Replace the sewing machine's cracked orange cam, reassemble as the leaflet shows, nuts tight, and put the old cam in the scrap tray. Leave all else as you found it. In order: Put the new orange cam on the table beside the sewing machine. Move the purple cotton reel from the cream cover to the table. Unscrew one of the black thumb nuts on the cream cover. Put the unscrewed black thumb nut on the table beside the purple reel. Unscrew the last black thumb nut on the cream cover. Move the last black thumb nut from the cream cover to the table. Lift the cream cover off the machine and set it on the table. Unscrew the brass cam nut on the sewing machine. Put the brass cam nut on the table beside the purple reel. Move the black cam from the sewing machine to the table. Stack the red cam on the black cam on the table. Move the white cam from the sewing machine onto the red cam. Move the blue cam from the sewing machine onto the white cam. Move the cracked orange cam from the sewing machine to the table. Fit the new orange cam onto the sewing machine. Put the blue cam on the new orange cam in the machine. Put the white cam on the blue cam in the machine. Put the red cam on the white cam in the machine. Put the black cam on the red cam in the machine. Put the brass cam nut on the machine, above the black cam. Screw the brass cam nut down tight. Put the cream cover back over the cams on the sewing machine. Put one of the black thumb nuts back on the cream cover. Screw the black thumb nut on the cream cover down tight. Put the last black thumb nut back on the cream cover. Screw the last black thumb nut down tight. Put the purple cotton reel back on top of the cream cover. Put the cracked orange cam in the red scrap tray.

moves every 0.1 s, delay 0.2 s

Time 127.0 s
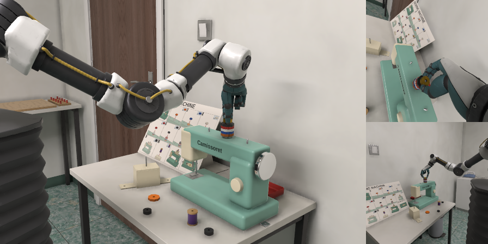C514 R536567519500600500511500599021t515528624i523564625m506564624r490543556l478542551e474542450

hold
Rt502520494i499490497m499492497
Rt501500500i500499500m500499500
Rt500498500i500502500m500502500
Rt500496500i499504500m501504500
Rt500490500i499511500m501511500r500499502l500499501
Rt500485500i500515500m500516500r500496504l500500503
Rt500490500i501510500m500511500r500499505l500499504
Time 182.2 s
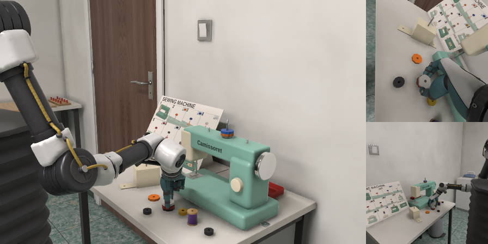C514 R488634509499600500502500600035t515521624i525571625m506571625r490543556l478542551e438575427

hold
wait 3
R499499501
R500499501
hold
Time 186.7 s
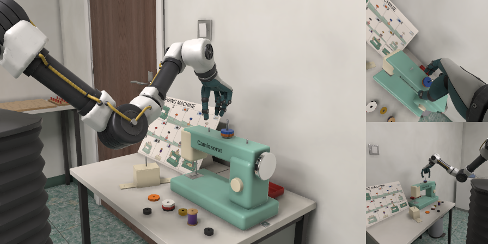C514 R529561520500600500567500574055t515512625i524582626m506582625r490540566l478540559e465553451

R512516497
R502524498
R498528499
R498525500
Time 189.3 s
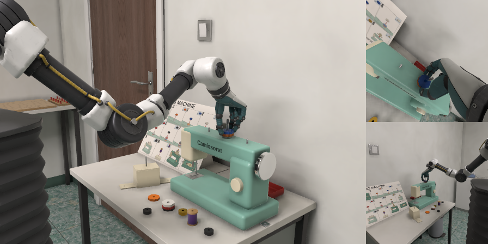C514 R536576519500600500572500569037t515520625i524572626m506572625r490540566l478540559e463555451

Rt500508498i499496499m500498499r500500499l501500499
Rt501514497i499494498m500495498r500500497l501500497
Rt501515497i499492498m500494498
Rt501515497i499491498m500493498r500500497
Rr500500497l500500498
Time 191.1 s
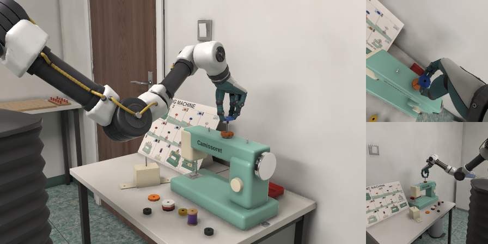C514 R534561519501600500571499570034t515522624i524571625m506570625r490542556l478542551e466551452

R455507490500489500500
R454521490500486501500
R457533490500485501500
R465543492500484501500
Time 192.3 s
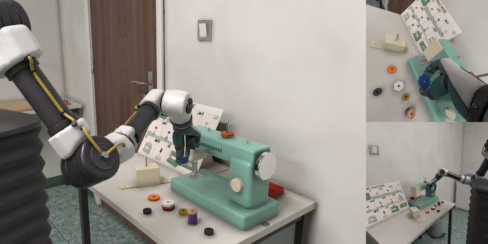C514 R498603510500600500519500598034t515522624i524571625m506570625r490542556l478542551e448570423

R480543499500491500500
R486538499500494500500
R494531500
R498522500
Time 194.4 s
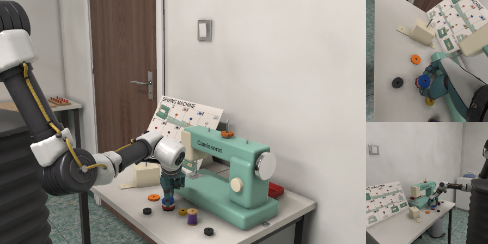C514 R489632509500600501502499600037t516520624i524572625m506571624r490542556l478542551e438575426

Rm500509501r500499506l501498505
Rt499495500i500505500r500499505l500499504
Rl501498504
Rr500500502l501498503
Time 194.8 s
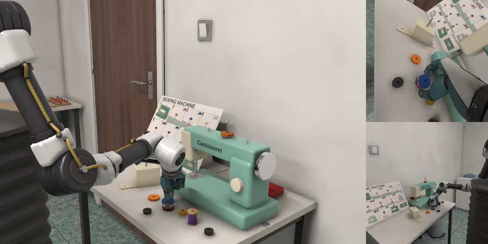C514 R489633509500600500502500600054t516512624i524581625m507581625r490540560l478540554e438575426

Rr500500502l501499503
Rr500500502
Rr500500502l500500502
Rr500500502
Rr500500502
R499494500
R499487500r500500501
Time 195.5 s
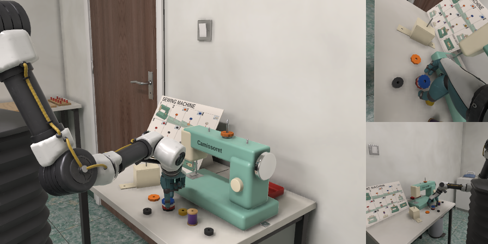C514 R489632509500600500502500600055t515511624i524582625m507582625r490540565l479538559e438575426

R501477501
R504468501
R510459503500502500500
R516452504500504500500
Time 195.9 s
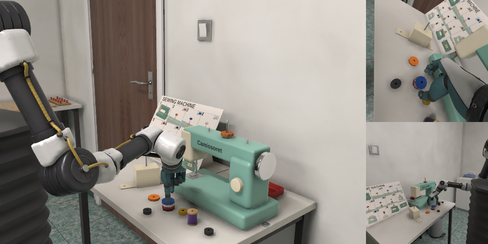C514 R490624510500600500502500600055t515511624i524582625m507582625r490540566l479538559e440574424

R519447506500506500500
R519445507500507500500
R518446508500510500500
R519446509500513500500
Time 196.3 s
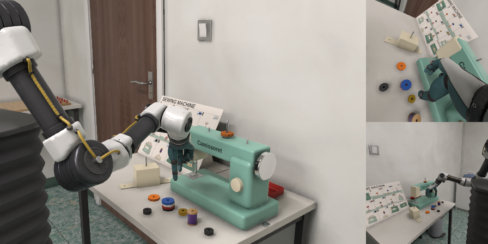C514 R497604512501600501510499599055t515511624i524582625m507582625r490540566l479538559e449569425

R521447509500516500500
R522448509499518500500
R524451509499519500500
R526454509500519500500
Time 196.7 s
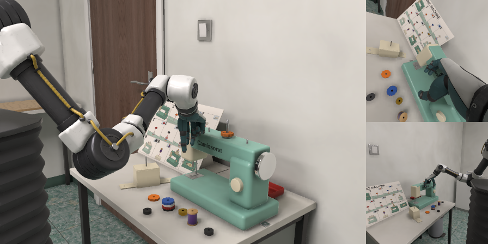C514 R506582515500600500531500595055t515511624i524582625m507582625r490540566l479538559e457564432

R530459507500519500500
R535464506500520500500
R540473504500519500500
R544481501499517499500
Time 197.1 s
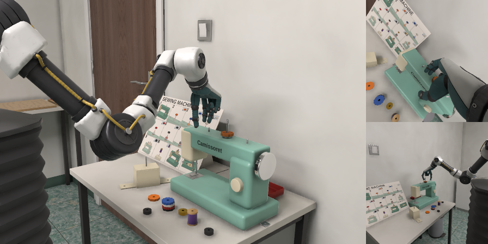C514 R519565519500600500557500582055t515511624i524582625m507582625r490540566l479538559e463558445

R537492499499513499500
R525503498500508499500
R512516498
R503525498
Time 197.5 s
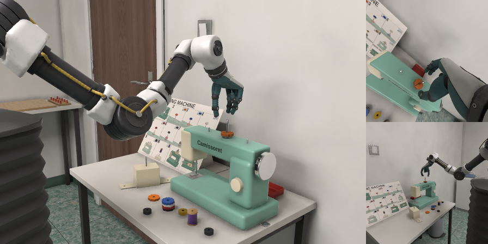C514 R536563519499600500572501569055t515511624i524582625m507582625r490540566l479538559e466551453

R498530499
R498529500
R498522500
R499513500
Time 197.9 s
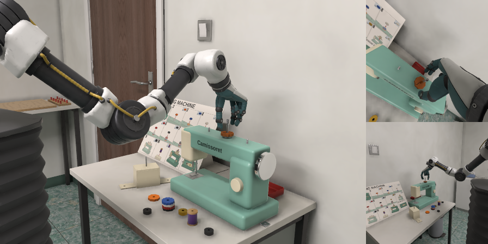C514 R536575519500600500572500569055t515511624i524582625m507582625r490540566l479538559e464554451

R499505500
hold
hold
hold
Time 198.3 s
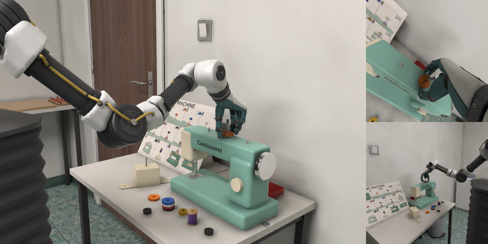C514 R536578519500600500572500569055t515511624i524582625m507582625r490540566l479538559e463556451

hold
hold
R498497499
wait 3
Rt500505500i500495500m500495500
hold
Rt500505500i500495500m500495500
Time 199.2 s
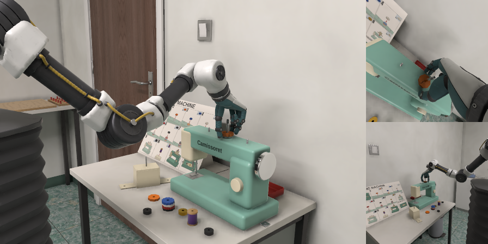C514 R536578519500600500572500569055t515511624i524582625m507582625r490540566l479538559e463556450

Rt500504500i500495500m500495500
Rt500504500i500495500m500495500
Rt500504500i500495500m500495500
Rt500504500i500495500m500495500
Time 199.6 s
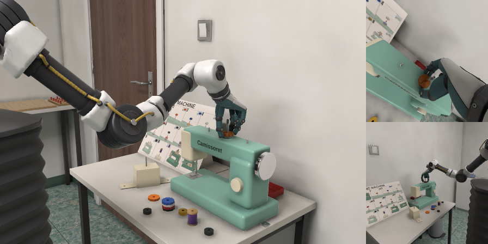C514 R536578519500600500572500569043t515517624i524575625m506575625r490540566l479538559e463556450

Rt500504500i499500500m500495500
Rt500501500i500499500m500499500
Rt500506499i499497499m500497499r500500499l500501500
Rt501512498i499493499m500495498r500500497l501501498
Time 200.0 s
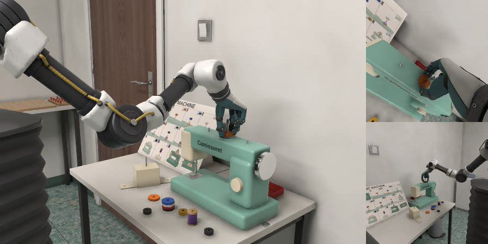C514 R536578519500600500572500569037t515520625i524572626m506571626r490540566l479538559e463556450

Rt501510498i499494499
Rt501510498i500493499m500494498r500500497l501500497
Rr500500497
Rt500510498l500500498
R498498500t501511498i499493499m499494498r500500497l500500498
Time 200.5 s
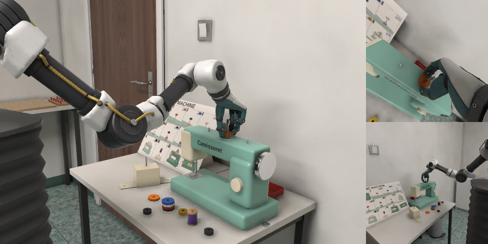C514 R536578519500600500572500569035t515521624i524571625m507571625r490540563l479539557e463556450

Rl500500498
Rm500493498r500501497l500501498
Rt501512498l500501498
R498496500m500493498r500501498l500501498
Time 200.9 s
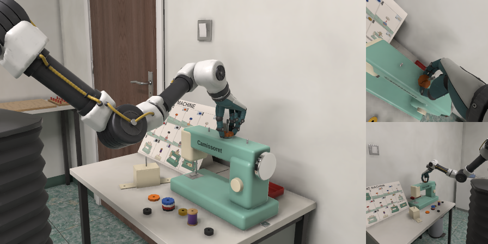C514 R536578519500600500572500569034t515521624i524571626m506571625r490540559l479540554e463556450

R498491500r500501498l500501498
R498484499t501513497i499492498
R498476499t501514497r499501499l500501499
R498472499r499501499
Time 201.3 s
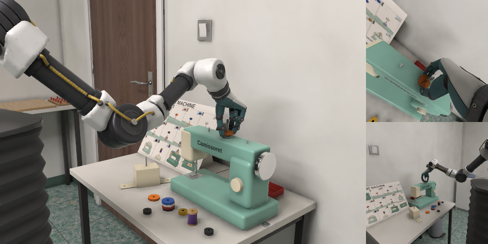C514 R536575519500600500572500569034t515522624i524571626m506571625r490541557l478541551e464555451

R498471500m500492498r499502499
R497472499i499491498
R493477495
R487484489
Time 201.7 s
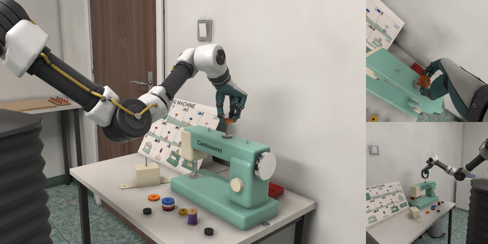C514 R536564519500600500572500569034t514522624i524571625m506571625r490543556l478542551e466551453

R477492480
R469500474
R463511470
R462521471500499501500
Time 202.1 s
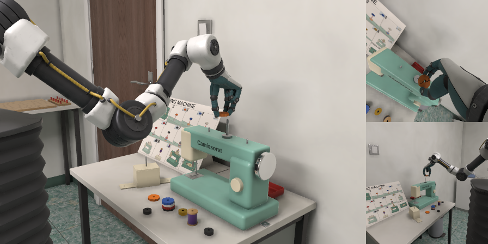C514 R528561511501600500572500569034t514521624i524571625m506570625r490543556l478542551e466554442

R464530474500498501500
R467536477
R469540480500498501500
R472542482
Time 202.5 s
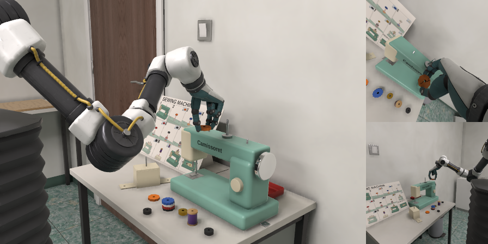C514 R512575499500600500571500571034t514521624i524571625m506570625r490543556l478542551e463558417

R475544484500498500500
R476545486500498500500
R477546487499498500500t502515497
R478547488
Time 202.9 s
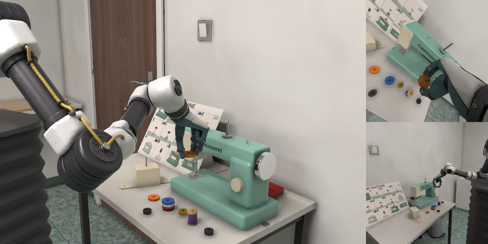C514 R503592493500600500569500572034t514521624i524571625m506570625r490543556l478542551e453562404

R478548488500498500500
R478547489
R479547489500498500500
R479546490
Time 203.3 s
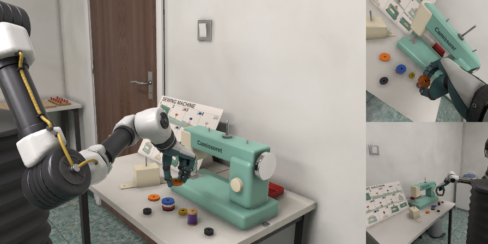C514 R494612487500600500567500574034t515521624i524571625m506570625r490543556l478542551e437569400

R482540491500499500500
R487533494
R494529497
R498525499
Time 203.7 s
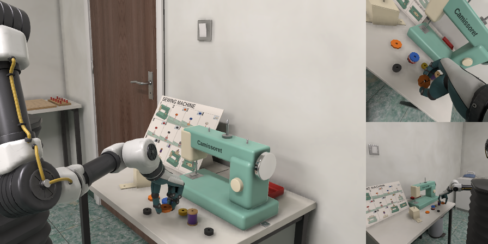C514 R487629484500600500566500575034t515521624i524571625m506570625r490543556l478542551e425573400

R499517501
R500509501
R500503501
hold
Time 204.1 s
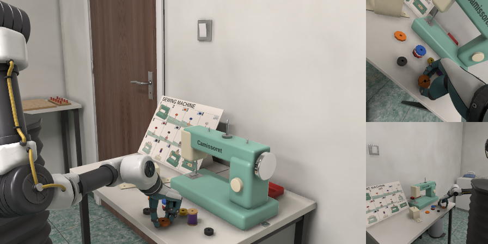C514 R486637483500600500566500575034t515521624i524571625m506570625r490543556l478542551e422575403

R499499501
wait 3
R500499501
R500499502
hold
R500499501
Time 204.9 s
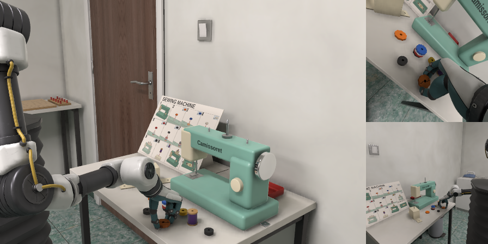C514 R486638483500600500566500575034t515521624i524571625m506570625r490543556l478542551e422575403

hold
hold
Rt501513498i499493499m500494498
Rt501506499i499497499m500497499
Rt500499500i500501500m500501500
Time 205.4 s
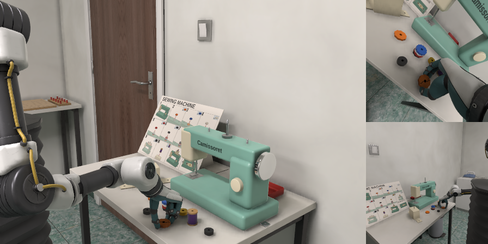C514 R487638484500600500566500575034t515521624i524571625m506570625r490543556l478542551e422575403

Rt500498500i500503500m500503500
Rt500496500i500505500m500505500
Rt500490500i500510500m500512500r500499502l500499501
Rt500492500i500508500m500509500r500498506l501498505
